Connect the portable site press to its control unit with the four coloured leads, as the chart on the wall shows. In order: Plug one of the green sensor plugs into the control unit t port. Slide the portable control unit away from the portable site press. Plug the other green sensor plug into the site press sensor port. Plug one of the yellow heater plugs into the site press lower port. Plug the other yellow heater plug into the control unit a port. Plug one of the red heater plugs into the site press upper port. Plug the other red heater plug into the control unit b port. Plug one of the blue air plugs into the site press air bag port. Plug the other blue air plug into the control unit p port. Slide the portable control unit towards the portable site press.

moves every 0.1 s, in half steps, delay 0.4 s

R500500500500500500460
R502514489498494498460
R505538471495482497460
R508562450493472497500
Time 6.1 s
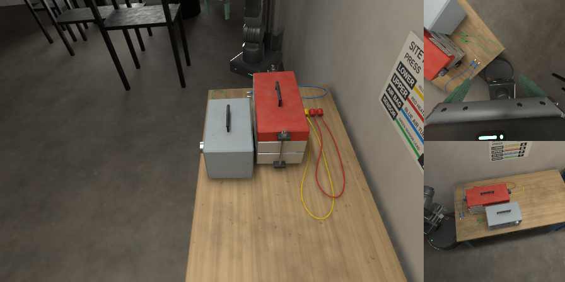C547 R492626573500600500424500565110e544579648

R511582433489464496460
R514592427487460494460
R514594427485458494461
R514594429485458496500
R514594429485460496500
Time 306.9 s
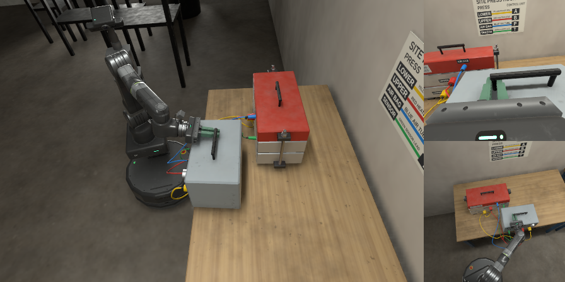C547 R487684431598518491491500400010e378640510

R507470557
R507470557
R506470558
R506470558
R507470557
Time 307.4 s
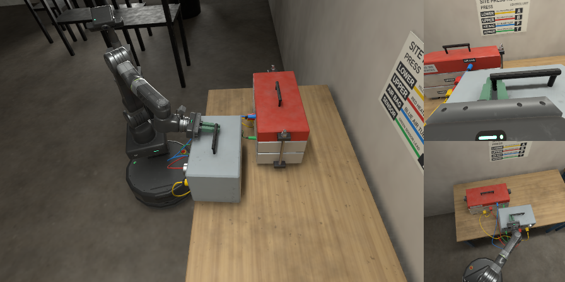C547 R488684437598518490490500401010e376639514

hold
R506470538
hold
hold
hold
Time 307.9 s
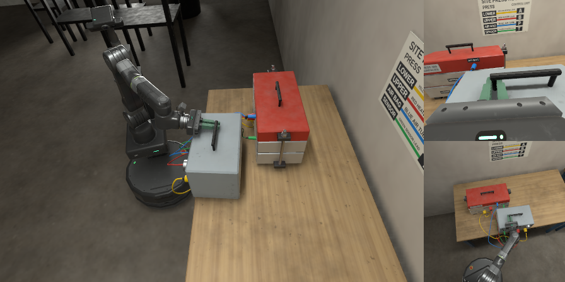C547 R488684441598518490490500400010e375638517

hold
hold
hold
hold
hold
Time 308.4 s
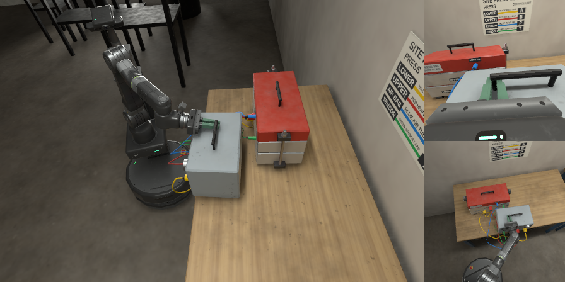C547 R488684441598518491491500400010e375638517

hold
hold
hold
hold
R508472532
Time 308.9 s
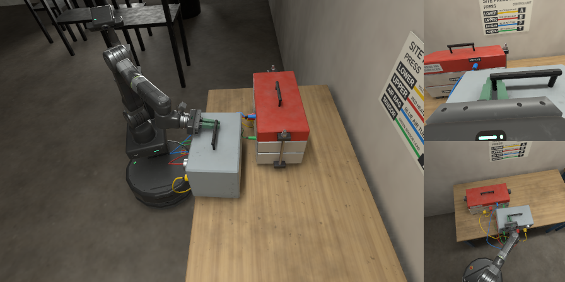C547 R488684441598518491491500400010e375638517

R507472534
R506472538
R508472540
R507472544
R506472548
R507472553
R507472555
R509472557
R508472561
R506472558
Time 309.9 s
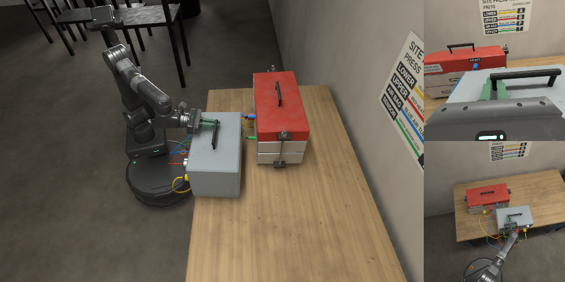C547 R488684442598517490489500401010e374638518

R507472555
R507472553
R507472557
R506472558
R506472558
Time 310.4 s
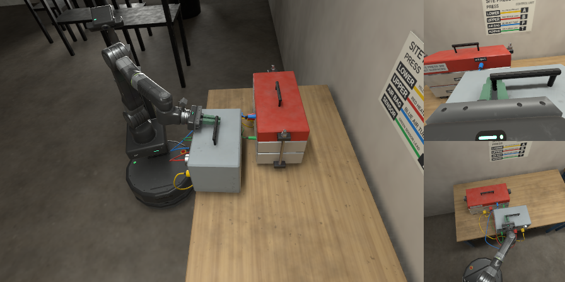C547 R489684449598518491490500400010e372637521

R506472558
R506472560
R505472562
R507472565
R507472563
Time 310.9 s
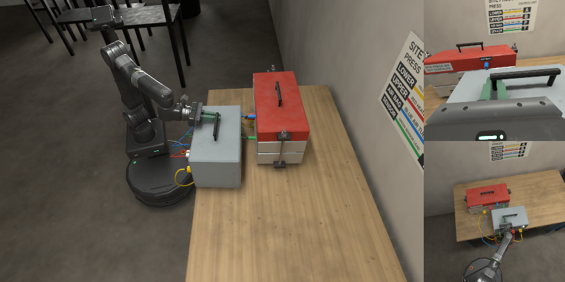C547 R489684454598518490490500401010e370636525

R509472557
R507472553
R508472549
R509472545
R507472542
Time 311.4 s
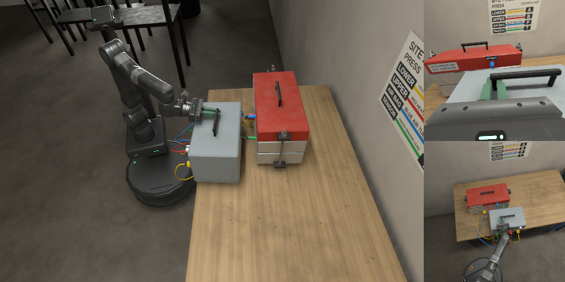C547 R489684461598518490490500401010e368636528

R507472542
hold
hold
hold
hold
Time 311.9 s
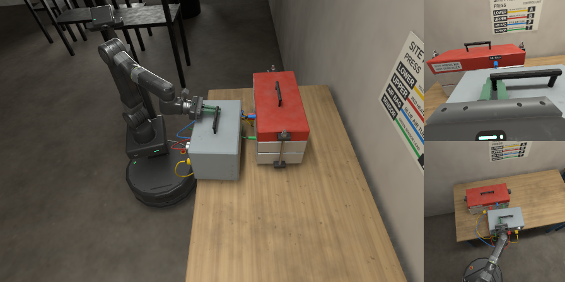C547 R489684463598518490490500401010e367636529

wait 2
R505478526
R502486519
R500494512
R499500506499492494520
hold
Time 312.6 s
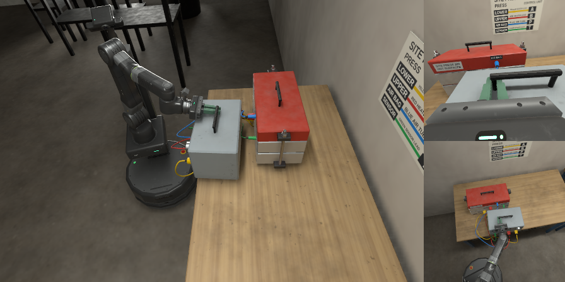C547 R489684464598518491491500400010e367636529

R501502506500496498500
hold
hold
hold
hold
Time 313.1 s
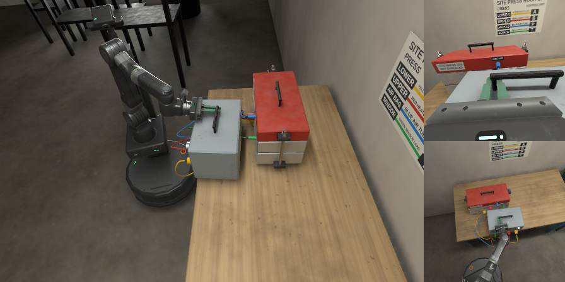C547 R489684464599515494494500400014e369636527

hold
hold
hold
R485496501
R473494503
